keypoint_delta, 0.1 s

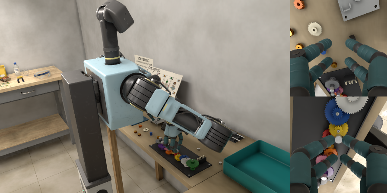R 84 666 1003, 0 100 0, -62 0 -79, 10, tips 19 -13 131, 19 13 130, -19 10 129, -19 -10 130. L 10 635 1298, 0 100 0, 98 0 21, 21, tips 19 18 131, 19 -19 131, -19 -19 131, -19 19 131. Base. Camera 727, -3 36 93, 100 8 0

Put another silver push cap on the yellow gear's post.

R506504496493501492506501508t500502499i500496499m500500500r500500500 L500500500504500501495500499t500500500i500499500m500500500r500501500 B500500500
